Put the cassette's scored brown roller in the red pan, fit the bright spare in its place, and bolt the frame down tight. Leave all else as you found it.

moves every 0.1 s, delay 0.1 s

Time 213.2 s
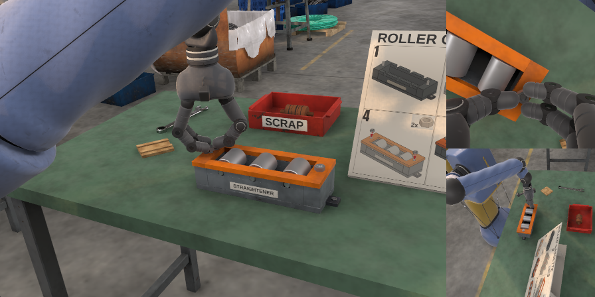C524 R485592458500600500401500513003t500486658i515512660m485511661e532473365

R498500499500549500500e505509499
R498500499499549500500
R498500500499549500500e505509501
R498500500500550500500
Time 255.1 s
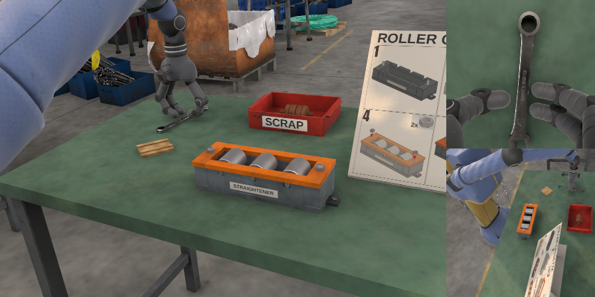C524 R462608550500600500417500556026t500475658i515523660m485524660e480486445

R499505500
R499505499
R499505499
R499498499
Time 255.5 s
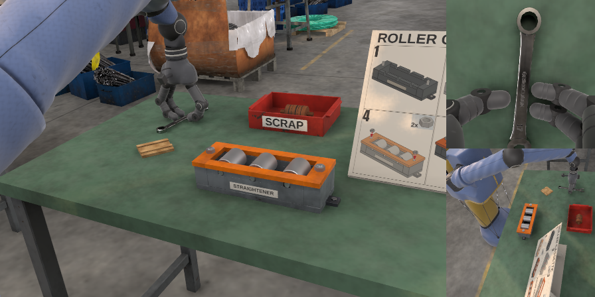C524 R462611550500600500417500556026t500475658i515523660m485524660e481487445

Rt500500501m500500501
hold
hold
hold
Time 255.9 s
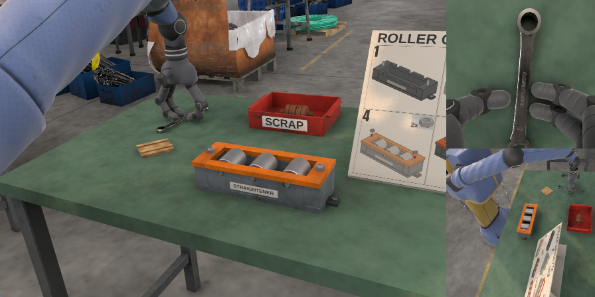C524 R462610550500600500417500556026t500475659i515523660m485524660e481487445

hold
R499498500t500505500i500495500m500495500
R499497500
Rt500505500i500495500m500495500
Rt500503500i500495500m500495500
Rt500503500i500495500m500495500
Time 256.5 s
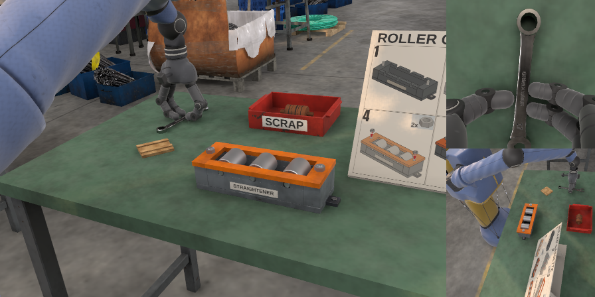C524 R462610550500600500417500556016t500480659i515519660m485519660e481487445

Rt500503500i500495500m500495500
Rt500504500i500495500m500495500
Rt500501498i500498499m500498499
Rt500502497m500498498
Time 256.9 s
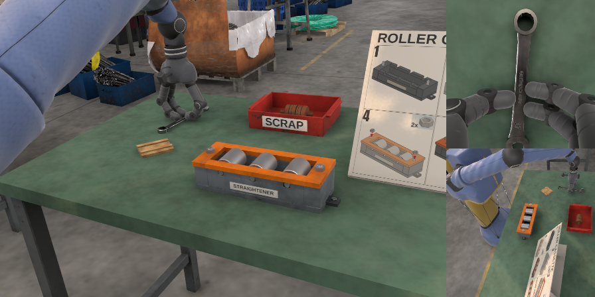C524 R462610550500600500417500556011t500482660i515515661m485515661e481487445

hold
Rt500505498i500497499m500497499
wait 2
R499499500
R499498500
hold
